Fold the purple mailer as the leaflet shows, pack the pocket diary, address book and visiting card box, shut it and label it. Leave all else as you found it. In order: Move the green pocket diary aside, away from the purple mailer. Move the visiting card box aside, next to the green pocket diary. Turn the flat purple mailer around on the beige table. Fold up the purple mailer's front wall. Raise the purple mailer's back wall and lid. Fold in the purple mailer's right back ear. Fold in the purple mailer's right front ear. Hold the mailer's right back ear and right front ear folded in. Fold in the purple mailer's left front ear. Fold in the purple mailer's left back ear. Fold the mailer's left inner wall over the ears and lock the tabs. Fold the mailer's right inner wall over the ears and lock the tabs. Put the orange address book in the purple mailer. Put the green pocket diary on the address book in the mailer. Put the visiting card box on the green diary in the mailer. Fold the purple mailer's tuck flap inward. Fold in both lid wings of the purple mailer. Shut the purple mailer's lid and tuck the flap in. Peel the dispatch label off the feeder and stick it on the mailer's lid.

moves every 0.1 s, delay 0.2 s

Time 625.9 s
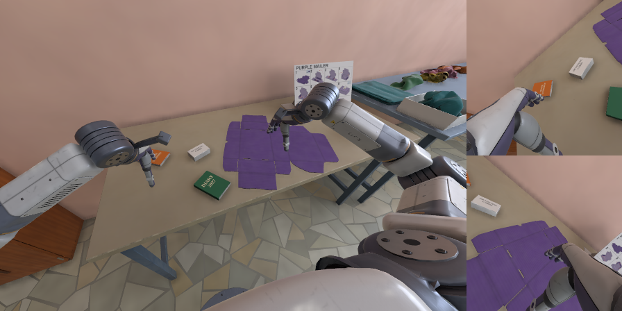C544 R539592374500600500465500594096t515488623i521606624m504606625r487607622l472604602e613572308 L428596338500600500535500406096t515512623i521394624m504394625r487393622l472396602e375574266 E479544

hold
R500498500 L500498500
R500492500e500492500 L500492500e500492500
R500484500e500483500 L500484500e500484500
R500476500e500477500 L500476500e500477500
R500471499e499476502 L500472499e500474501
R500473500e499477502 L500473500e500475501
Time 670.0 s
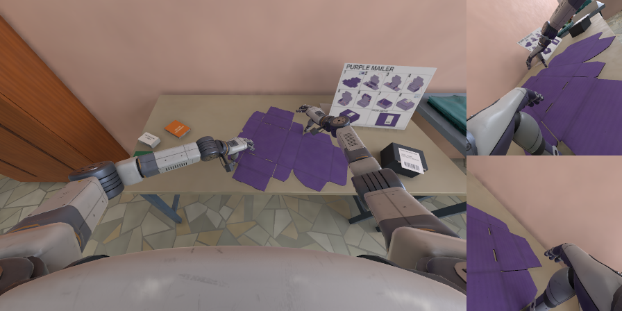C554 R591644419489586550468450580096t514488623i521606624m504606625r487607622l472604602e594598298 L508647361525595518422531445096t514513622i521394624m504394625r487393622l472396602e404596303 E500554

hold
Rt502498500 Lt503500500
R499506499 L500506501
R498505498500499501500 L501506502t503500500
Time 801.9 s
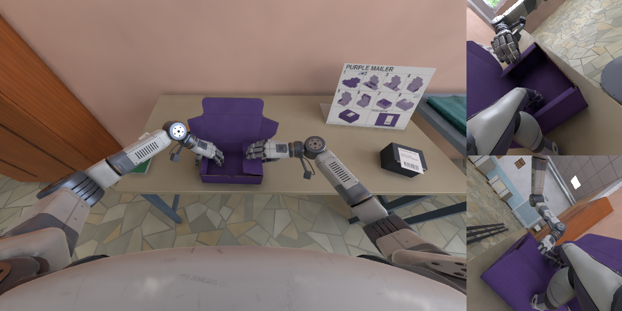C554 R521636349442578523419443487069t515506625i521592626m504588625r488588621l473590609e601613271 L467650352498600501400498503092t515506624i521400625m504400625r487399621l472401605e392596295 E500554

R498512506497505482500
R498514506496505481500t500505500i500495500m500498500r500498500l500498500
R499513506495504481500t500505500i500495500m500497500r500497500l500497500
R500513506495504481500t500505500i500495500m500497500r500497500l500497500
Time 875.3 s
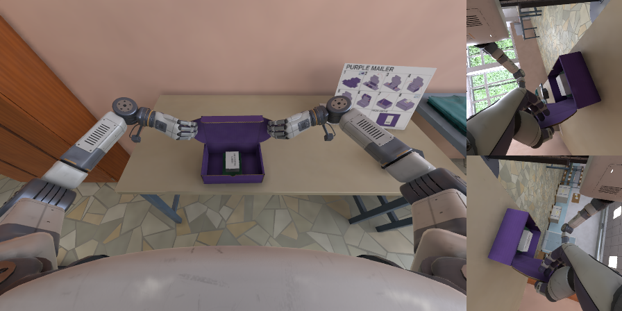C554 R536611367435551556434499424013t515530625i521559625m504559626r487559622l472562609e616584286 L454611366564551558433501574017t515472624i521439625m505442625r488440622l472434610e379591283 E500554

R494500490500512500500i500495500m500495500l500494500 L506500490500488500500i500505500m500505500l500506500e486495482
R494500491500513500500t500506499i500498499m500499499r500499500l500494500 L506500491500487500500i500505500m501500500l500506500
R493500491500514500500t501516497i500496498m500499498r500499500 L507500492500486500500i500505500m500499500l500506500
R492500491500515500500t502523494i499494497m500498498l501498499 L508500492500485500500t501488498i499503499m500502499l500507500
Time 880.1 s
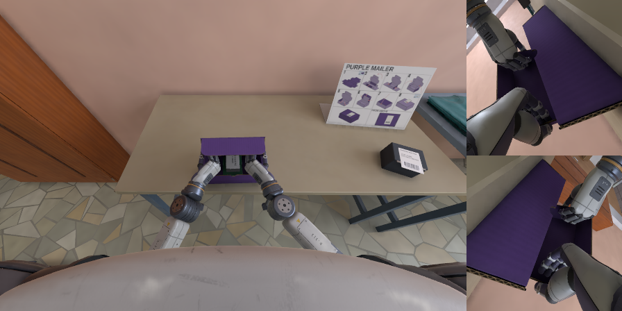C554 R521622347527500596405483527023t515524624i521561624m503564625r487564621l471564609e585627233 L469621346471498596406517472000t514467624i520454623m504451625r488447621l473451609e426630219 E500554

R500500500501498499500t501501500
R501501500500497498500r500501500
R502501500500497498500t500502500
R502500500500496498500t500503500
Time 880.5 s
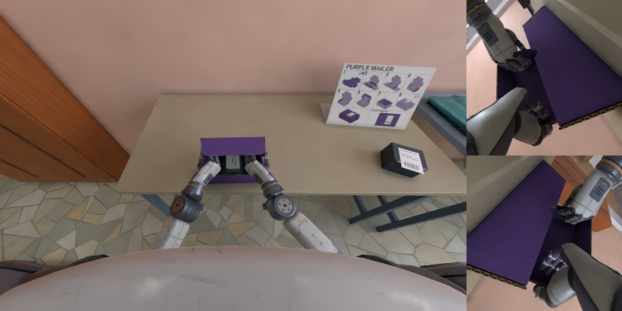C554 R521622347525499597405483525028t515522624i521565625m504565625r487565621l472568609e587626233 L469621346471498596406517472000t514467624i520454623m504451625r488448620l473451609e426630219 E500554

R502500501500496498500
R501500501500496497500
R501500501500497497500
R501500500500497498500
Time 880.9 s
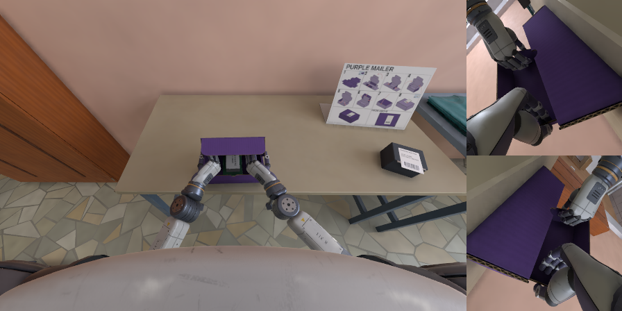C554 R522622347520498598403486520026t515524624i521565625m504565625r487566621l473568609e591625234 L469621346471498596406517472000t514467624i520454623m504451625r488448620l473451609e426630219 E500554

R502500500500497498500
R502500500500496498500
R502500501500496498500t499503500
R502500501499496498500
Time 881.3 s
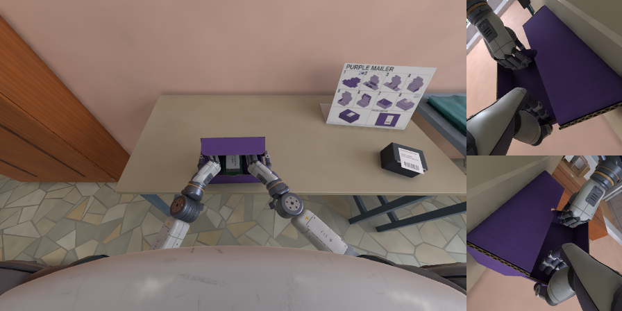C554 R522622347516497599402490516025t516525624i521565625m504565625r487566621l473568609e594623235 L469621346471498596406517472000t514467624i520454623m504451625r488448620l473451609e426630219 E500554

R502500501499497497500
R501500500500497497500
R501501500500496498500
R502501500500496498500
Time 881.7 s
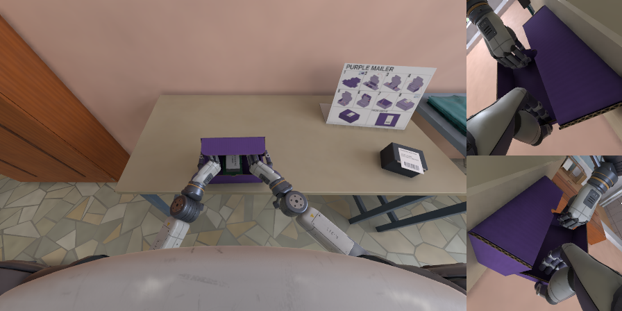C554 R523621347511497599401493511022t515528624i521565625m504565625r487566621l473568609e599620238 L469621346471498596406517472000t514467624i520454623m504451625r488448620l473451609e426630219 E500554

R502500501500496498500
R502500501500497498500
R501500501500497498500
R501500500500496497500
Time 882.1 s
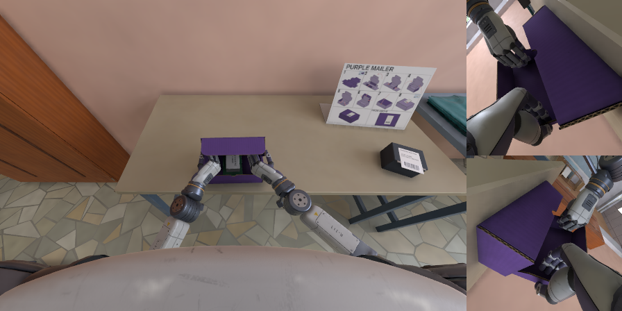C554 R523622347505497600400496505022t515528624i521565625m504565625r487566621l473568609e602618239 L469621346471498596406517472000t514467624i520454623m504451625r488448620l473451609e426630219 E500554

R502500500500496497500
R502500501500496498500
R502500501500497498500
R502501501500497498500 Lt506484495i500508496m500505497l500502499
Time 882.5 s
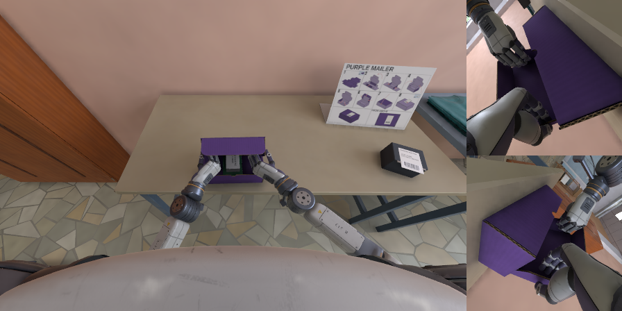C554 R524621347500497600400499500022t515528624i521565625m504565625r487566621l473568609e605616240 L469621346471498596406517472000t514467624i520454623m504451625r488448620l473451609e426630219 E500554

R503501500500496498500
R503501495500497498500
R503500486 Li498506497l500501500
R503500477500499499500
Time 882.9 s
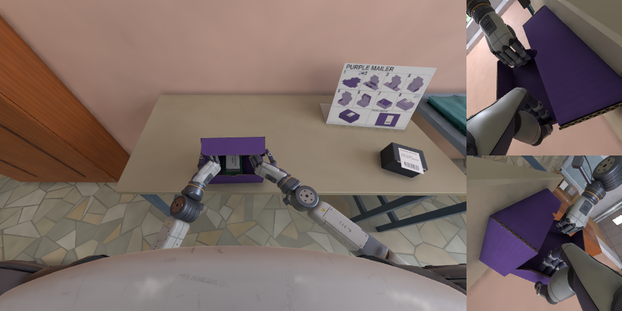C554 R524622347496497600400502496022t515528624i521565625m504565625r487566621l473568609e606615239 L469621346471498596406517472000t515467624i522455623m504451625r488448620l472452609e426630219 E500554

R505501471499500500500
R509497476496501501500
R516493487491502501500 Li500507496m501504498
R523491498487503501500
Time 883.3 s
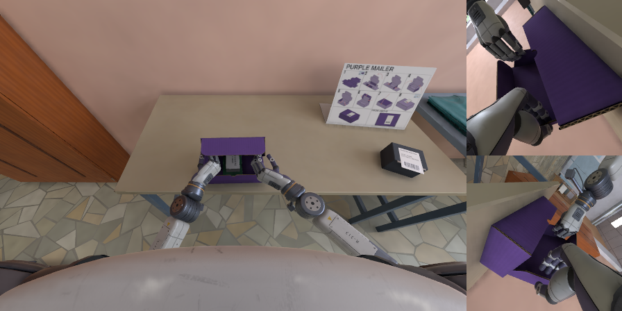C554 R526622337495498600400503495022t515528624i521565625m504565625r487566621l473568609e608612229 L469621346471498596406517472000t514467624i520455623m504451625r488448620l472451609e426630219 E500554

R526492502484505500500
R523490502484506501500
R520489501484506501500
R516487502484506501500
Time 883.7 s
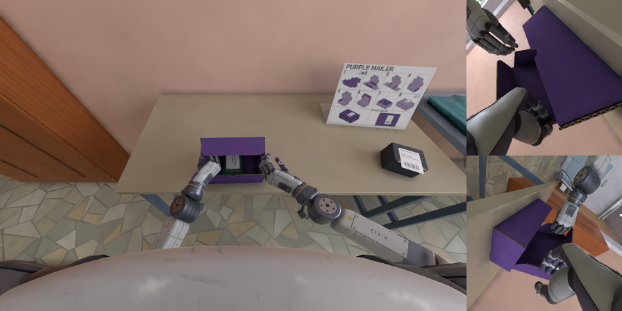C554 R535619336499515599400501499022t515528624i521565625m504565625r487566621l472568609e626591244 L469621346471498596406517472000t515467624i521454623m504451625r488448620l472451609e426630219 E500554

R512486502483506501500
R506485503484506502500
R501484504484507503500
R498482505484507503500
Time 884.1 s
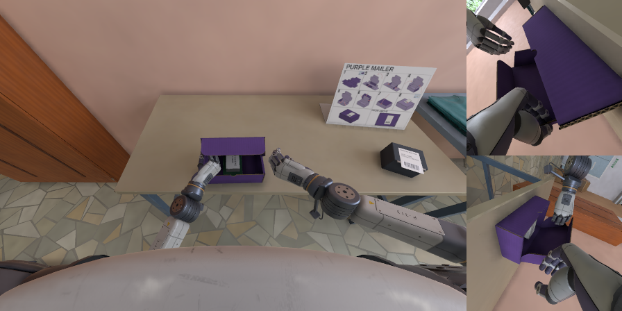C554 R541614336507536593400500507022t515528624i521565625m504565625r487566621l472568609e632577252 L469621346471498596406517472000t515467624i521455623m504451625r488448620l472451609e426630219 E500554

R497481506484506503500
R497479506484506504500
R496478507484508504500
R495478507484509503500
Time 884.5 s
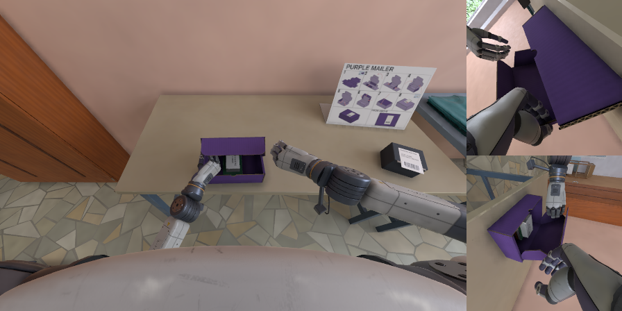C554 R541608338513555582401499516022t515528624i521565625m504565625r487566621l472568609e632574260 L469621346471498596406517472000t515467624i521455623m504451625r488448620l472451609e426630219 E500554

R494479507486510503500
R494481507487511503500
R494482507487511504500
R494484507487510504500
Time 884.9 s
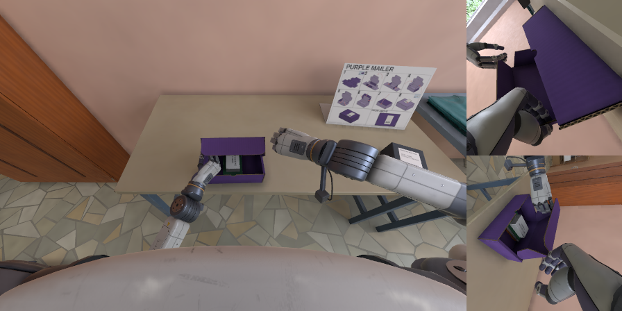C554 R539600340520571568404499529022t515528624i521565625m504565625r487566621l472568609e627576272 L469621346471498596406517471000t515467624i521455623m504451625r488448620l472451609e426630219 E500554

R494486506487510504500
R492488505488510505500
R489489505488510505500 Lt507484495m500505498l501502499
R486491505488510505500
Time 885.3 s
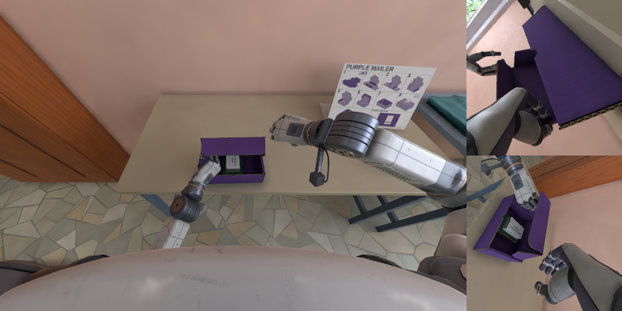C554 R537594341524583551409500542022t515528624i521565625m504565625r487566621l472568609e621577283 L469621346471498596406517471000t515467624i521455623m504451625r488448620l472451609e426630219 E500554

R484492505488511505500
R482492504488511506500
R479493504488511506500
R477493505488511506500
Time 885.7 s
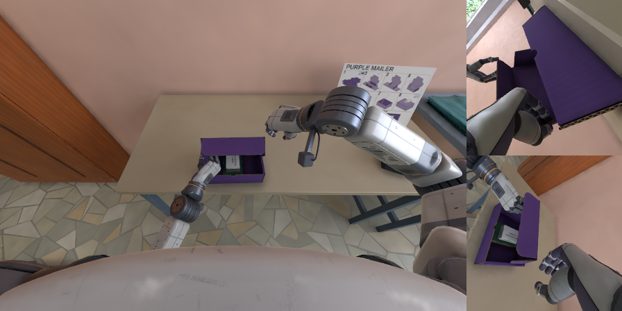C554 R532591342523591533416502555022t515528624i521565625m504565625r487566621l472568609e612578295 L469621346471498596406517471000t515467624i521455623m504451625r488448620l473452609e426630219 E500554

R474495505488511505500
R471496506488510505500
R466498507488510506500
R461501509488509506500
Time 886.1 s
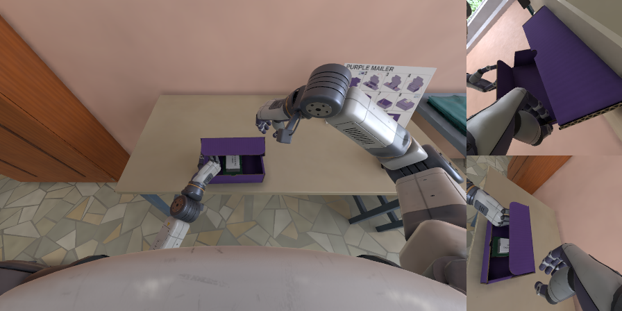C554 R522588343520597514425505566022t515528624i521565625m504565625r487566621l472568609e600578306 L469621346471498596406517471000t515467624i521455623m504451625r488448620l473452609e426630219 E500554

R455507511489508506500e461503522
R454511512491507506500
R460511511493506505500
R472508508496503504500
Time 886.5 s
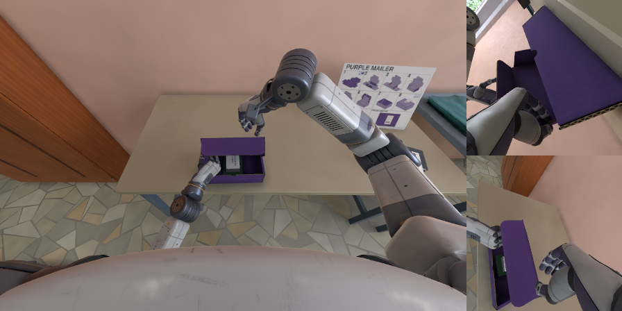C554 R506589346512599496433511573022t515528624i521565625m504565625r487566621l472568609e585579315 L469621346471498596406517471000t515467624i521455623m504451625r488448620l473452609e426630219 E500554

R487504505
R496502502
hold
hold
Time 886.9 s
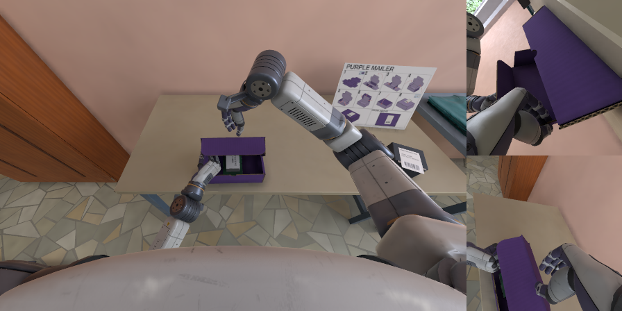C554 R496592348508599491435512575022t515528624i521565625m504565625r487566621l472568609e579580316 L469621346471498596406517472000t515467624i521455623m504451625r488448620l473452609e426630219 E500554

Rt500495500i500505500m500505500r500505500l500505500
Rt500485500i500516500m500515500r500515500l500515500
Rm500515500
Rt500490500
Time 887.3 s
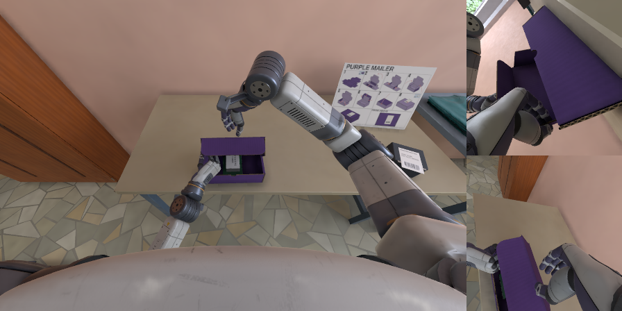C554 R496592348507599491435512575033t515523624i521571625m504571625r487572622l472574610e579581316 L469621346471498596406517472000t515467624i521455623m504451625r488448620l473452609e426630219 E500554

hold
Rl500501500
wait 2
R500501500
R501505499
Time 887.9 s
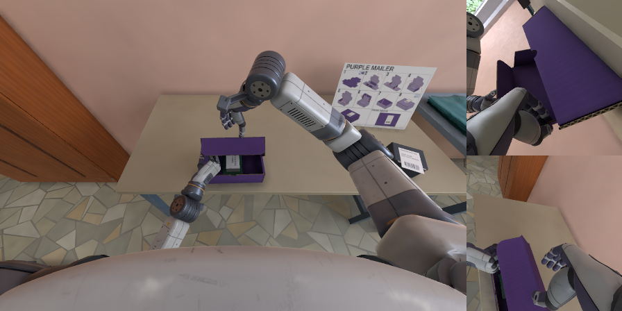C554 R496592348507599491435512575053t514513624i521581625m504581625r487581621l473583609e579581316 L469621346471498596406517472000t515467624i521455623m504451625r488448620l473452609e426630219 E500554

R502510497501499501500
R503514496
R503515496502499501500
R502515497
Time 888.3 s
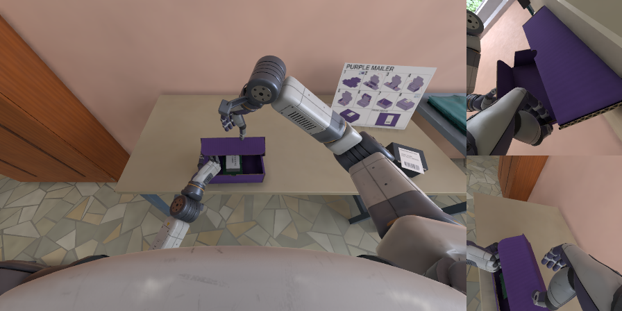C554 R497595347507599492434510575053t514513624i521581625m504581625r487581621l473583609e581583315 L469621346471498596406517472000t515467624i521455623m504451625r488448620l473452609e426630219 E500554

R500514498501500501500
R500510498
R500505500
hold
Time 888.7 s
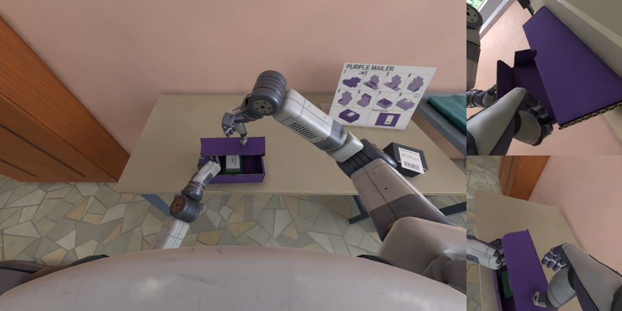C554 R497600346506600494434509575053t514513624i521581625m504581625r487581621l473583609e583586312 L469621346471498596406517472000t515467624i521455623m504451625r488448620l473452609e426630219 E500554

hold
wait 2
Rt501500501
R500501501
hold
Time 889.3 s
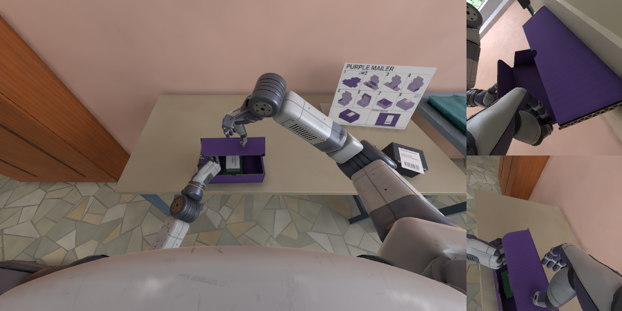C554 R498600346506600493434509575053t515513624i521581625m504581625r487581621l473583609e583586312 L469621346471498596406517472000t515467624i521455623m504451625r488448620l473452609e426630219 E500554

R500502501 Li499508496m501505497l500501500
hold
R500501501
hold
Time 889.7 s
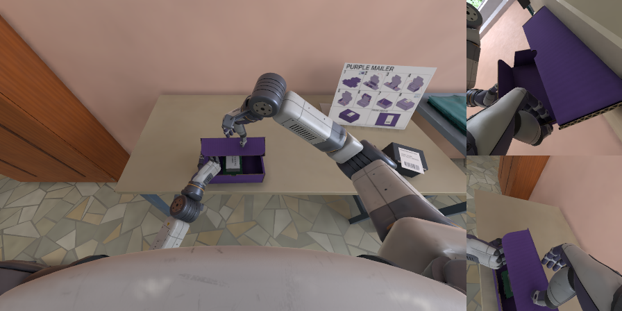C554 R498601346506600493434509575053t515513625i521581625m504581625r487581621l473583609e583586312 L469621346471498596406517472000t515467624i522455623m504452625r488448620l473452609e426630219 E500554

Lt504490497i498505498m500503498
Lt501498500i499501500m500501500l499500500
Lt500502500i500498500m500498500r500498500l499498500
Rt500500499 Lt500503500i501496500m500496500r500496500l499497500
Rt499500499 Lt501506500i502488501m500485502r500491500l500491500
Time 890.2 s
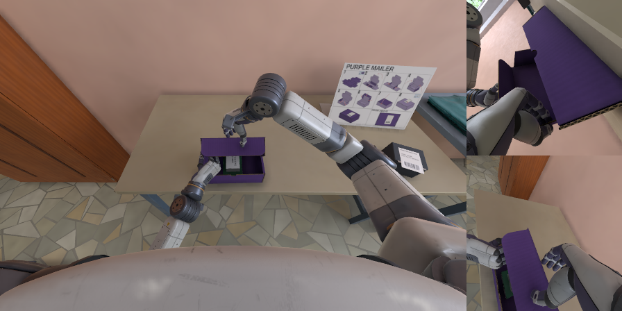C554 R498601346506600493434509575053t515513625i521581625m504581625r487581621l473583609e583586312 L469621346471499596406517472001t515469625i521455623m504451625r488448620l473451609e426630219 E500554

Lt501507500i501485502m500488500r500490501l500484500
Li500487502m500490500r500491501l500488500
Rt500501500 Lt500500499i499492501m500496499
Lt500495500i499496501l500496500
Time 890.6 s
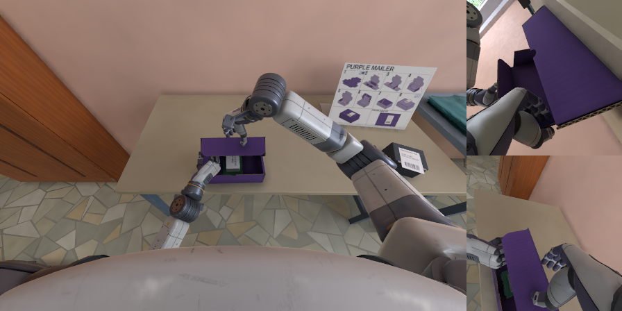C554 R498601346506600493434509575054t515512624i521581625m504581625r487581621l473583609e583586312 L469622346471499596406517472021t515476625i523442624m504439625r488439621l472439609e426630219 E500554

Lt500494500i499498500
hold
L499500500500502501500
L499500500500503502500
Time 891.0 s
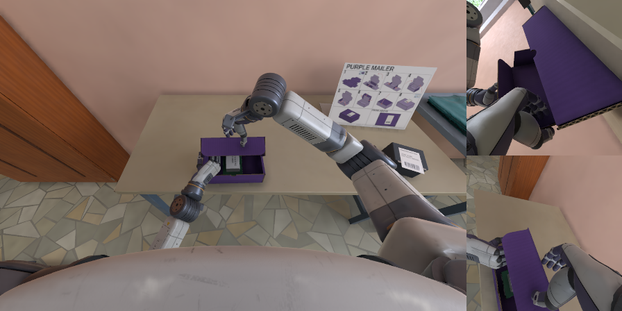C554 R498601346506600493434509575054t515512624i521581625m504581625r487581621l473583609e583586312 L469622346471499596406517472022t515473625i522436625m504436625r488435621l472433609e426630219 E500554

L498500500500504503500t500497499
Rt500501501 L498500500500503503500
L498500500500504502500
Ri500499501 L499500500500504502500
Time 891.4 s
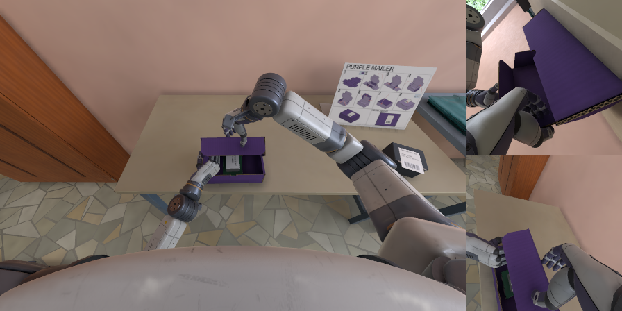C554 R498601346506600493434509575054t515513624i521581625m504581625r487581621l473583609e583586312 L469622346475498597404515475020t515471624i521436625m504436625r488435621l472433609e419629222 E500554

Ri500499500 L499499500500504502500t499499500
L498500500500503503500
L498500500500503503500
L498500500500504502500t500500501
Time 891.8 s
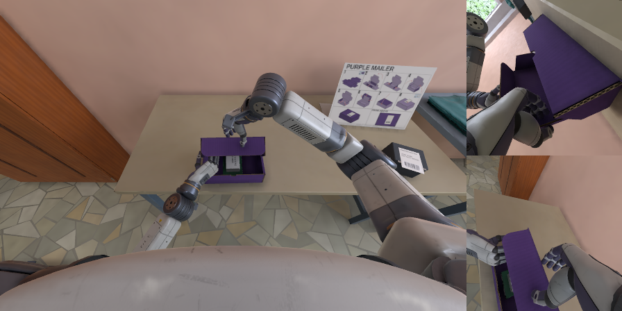C554 R498601346506600493434509575053t515513625i521581625m504581625r487581621l473583609e583586312 L468621346480498598403512480019t515470624i521436625m504436625r488435621l472433609e412628225 E500554

L498499500500504502500t500501500
L498500499500504502500
Rt500500499 L498500499500503503500
L498500500500503502500
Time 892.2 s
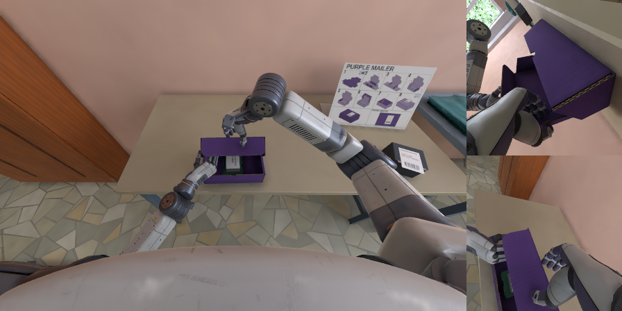C554 R498601346506600493434509575053t515513625i521581625m504581625r487581621l473583609e583586312 L468621346485497599402508485019t515470624i521436625m504436625r488435621l472433609e405625227 E500554

L498500500500504502500
Ri501499501 L498500500500504502500
L498500499500504503500
L499500499500504503500
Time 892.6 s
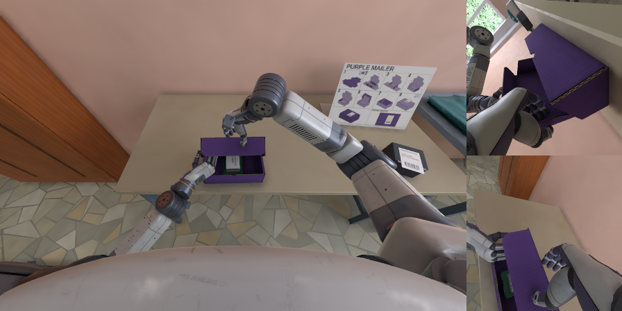C554 R498601346506600493434509575053t515513624i521581625m504581625r487581621l473583609e583586312 L467621346490497599401505490020t514471624i521436625m504436625r488435621l472433609e399623230 E500554

Ri500499500 L499500499500504502500
Rt501500500 L498500500500503502500
L498500500500503502500
L498500499500503503500
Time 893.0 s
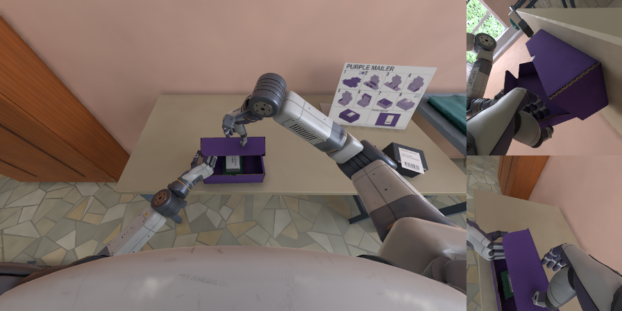C554 R498601346506600494434509575053t515513624i521581626m504581625r487581621l473583609e583586312 L467621346495496600400502495020t514471624i521436625m504436625r488435621l472433609e394620232 E500554

Ri500499499 L498500498500504503500
L498500496500504502500
L498500490500503501500
Rt500500501 L499500482
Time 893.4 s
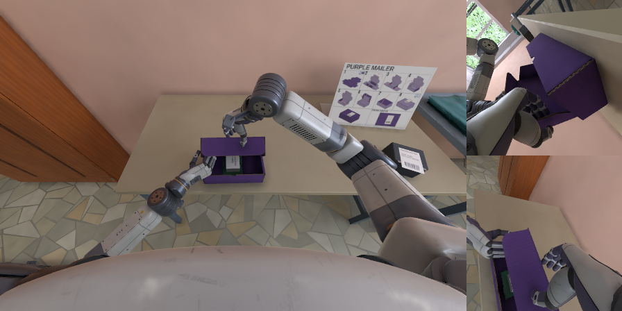C554 R498601346506600493434509575053t515513624i521581625m504581625r487581621l473583609e583586312 L466621345500496600400498500020t514471624i521436625m504436625r488435621l472433609e389617234 E500554

L499501471500500501500
L497499469498499500500
L490494478493497499500
L483488492489495498500
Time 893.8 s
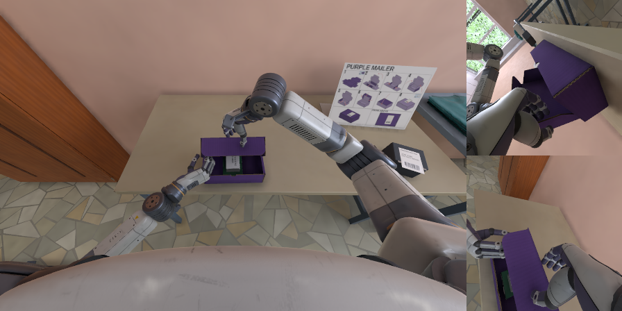C554 R498601346506600493434509575053t515513625i521581625m504581625r487581621l473583609e583586312 L466622337501497600400497501020t514471624i521436625m504436625r488435621l472433609e389615224 E500554

L478486500486494498500
L477487501484494498500
Rt499500499r500499500l500499500 L478487501483495498500
Rt500504499i500497500m500499500r500495500l500494500 L480488501483495498500
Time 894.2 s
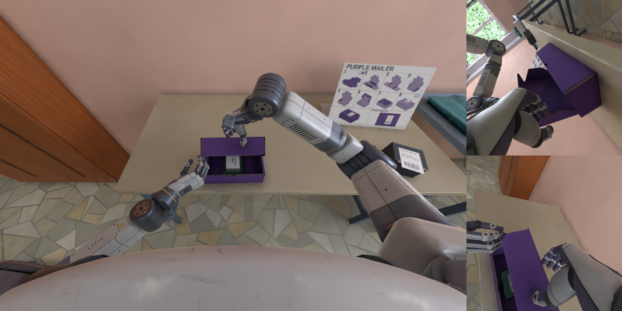C554 R498601346506600493434509575054t515512625i521581625m504581625r487581621l473583609e583586312 L459618333495512599400500495020t514471624i521436625m504436625r488435621l472433609e373602233 E500554

Rt500507499i500496500m500498500 L482490501484496498500
Rr500496500 L485494501483498499500
Rt500505500m500498500r500497500l500497500 L487498502483501498500
R500501500t500502500i500496500r500497500l500497500 L489501503483504497500
